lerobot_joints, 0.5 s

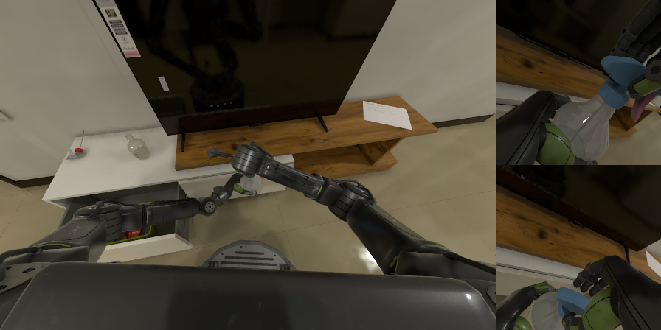R joints 45 11 -68 106 10 -105 79, 444 8 611, 0 0 -100, 98 -20 0, 42, tips 15 18 124, 21 75 125, 4 75 126, -13 76 121, -28 78 109. L joints 34 34 -89 84 96 24 32, 440 -6 491, 12 -93 -34, -99 -13 1, 68, tips 15 -5 124, 21 -88 126, 4 -87 126, -13 -87 122, -27 -85 109. Torso joints 182. Base. Camera 93 3 1139, 57 2 -82, 4 -100 0
{"right_j1.pos": 45.1, "right_j2.pos": 10.6, "right_j3.pos": -67.9, "right_j4.pos": 105.7, "right_j5.pos": 9.6, "right_j6.pos": -105.4, "right_j7.pos": 78.5, "right_grip.pos": 44, "right_thumb_x.pos": 15.3, "right_thumb_y.pos": 17.7, "right_thumb_z.pos": 124.3, "right_index_x.pos": 20.7, "right_index_y.pos": 75.1, "right_index_z.pos": 125.1, "right_middle_x.pos": 4.3, "right_middle_y.pos": 74.8, "right_middle_z.pos": 125.5, "right_ring_x.pos": -12.8, "right_ring_y.pos": 75.6, "right_ring_z.pos": 121.2, "right_little_x.pos": -27.7, "right_little_y.pos": 77.8, "right_little_z.pos": 108.8, "left_j1.pos": 34.1, "left_j2.pos": 33.5, "left_j3.pos": -89.3, "left_j4.pos": 83.5, "left_j5.pos": 96.3, "left_j6.pos": 24.3, "left_j7.pos": 31.8, "left_grip.pos": 71, "left_thumb_x.pos": 14.9, "left_thumb_y.pos": -4.6, "left_thumb_z.pos": 124.4, "left_index_x.pos": 21.1, "left_index_y.pos": -88.5, "left_index_z.pos": 125.7, "left_middle_x.pos": 4.0, "left_middle_y.pos": -87.4, "left_middle_z.pos": 125.6, "left_ring_x.pos": -12.6, "left_ring_y.pos": -87.4, "left_ring_z.pos": 121.8, "left_little_x.pos": -27.5, "left_little_y.pos": -85.0, "left_little_z.pos": 109.2, "t1.pos": 181.7, "forward.pos": 0.0, "left.pos": 0.0, "turn_left.pos": 0.0}

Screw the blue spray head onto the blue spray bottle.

{"right_j1.pos": 47.0, "right_j2.pos": 12.4, "right_j3.pos": -66.6, "right_j4.pos": 109.2, "right_j5.pos": 13.5, "right_j6.pos": -103.9, "right_j7.pos": 72.6, "right_grip.pos": 44, "right_thumb_x.pos": 15.4, "right_thumb_y.pos": 17.2, "right_thumb_z.pos": 124.1, "right_index_x.pos": 20.6, "right_index_y.pos": 75.9, "right_index_z.pos": 125.5, "right_middle_x.pos": 4.3, "right_middle_y.pos": 74.2, "right_middle_z.pos": 125.5, "right_ring_x.pos": -12.7, "right_ring_y.pos": 74.9, "right_ring_z.pos": 121.1, "right_little_x.pos": -27.8, "right_little_y.pos": 77.9, "right_little_z.pos": 108.7, "left_j1.pos": 34.1, "left_j2.pos": 33.6, "left_j3.pos": -89.3, "left_j4.pos": 83.6, "left_j5.pos": 96.4, "left_j6.pos": 24.3, "left_j7.pos": 31.6, "left_grip.pos": 55, "left_thumb_x.pos": 15.5, "left_thumb_y.pos": -27.7, "left_thumb_z.pos": 123.4, "left_index_x.pos": 20.8, "left_index_y.pos": -78.1, "left_index_z.pos": 125.6, "left_middle_x.pos": 4.2, "left_middle_y.pos": -79.0, "left_middle_z.pos": 124.7, "left_ring_x.pos": -12.4, "left_ring_y.pos": -84.7, "left_ring_z.pos": 121.8, "left_little_x.pos": -27.5, "left_little_y.pos": -84.9, "left_little_z.pos": 109.3, "t1.pos": 181.7, "forward.pos": 0.0, "left.pos": 0.1, "turn_left.pos": 0.0}
